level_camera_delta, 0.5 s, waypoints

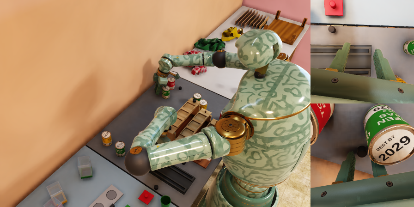R 29 1122 1268, -24 97 -5, 16 -1 -99, 29. L -7 1030 736, -31 91 -29, -69 0 73, 46. Base. Camera 1142, 1 70 72, 100 -2 0

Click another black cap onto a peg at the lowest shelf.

R500504499501500501471 L500500500500500500500
